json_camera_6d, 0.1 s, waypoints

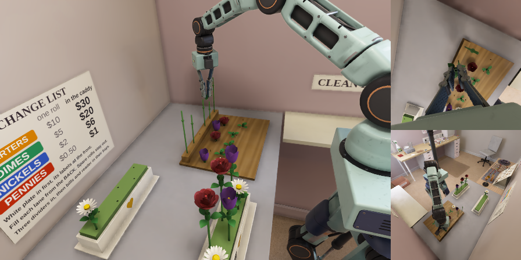R 49 -168 1056, 6 80 59, 95 -23 22, 10. Base. Camera 615, -8 -84 -54
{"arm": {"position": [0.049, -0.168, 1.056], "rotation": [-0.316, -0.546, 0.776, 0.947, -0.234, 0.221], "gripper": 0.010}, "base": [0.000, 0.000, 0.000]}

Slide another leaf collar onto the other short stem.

{"arm": {"position": [0.055, -0.164, 1.058], "rotation": [-0.330, -0.548, 0.769, 0.942, -0.244, 0.230], "gripper": 0.000}, "base": [0.001, 0.000, 0.000]}
